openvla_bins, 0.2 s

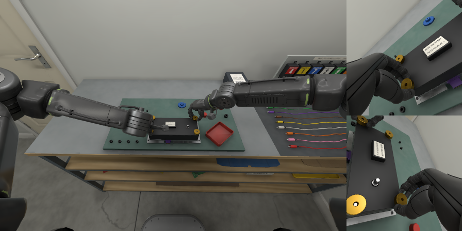R 103 10 615, 1 66 75, -77 -47 43, 18, tips 12 24 104, 20 54 106, 5 55 105, -9 35 48, -18 35 43. L -97 65 568, 1 66 75, 10 74 -66, 18, tips 13 -23 105, 20 -54 105, 4 -55 106, -9 -35 48, -18 -34 43. Base. Head 0 49. Camera 560, 0 -66 -75

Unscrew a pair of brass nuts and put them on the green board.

128 128 128 128 90 84 11 128 128 128 128 128 128 128 128 128 128 129 127 128 128 128 129 128 129 129 108 102 11 128 128 128 128 128 128 128 128 128 128 127 127 128 128 128 128 128 128 128 128
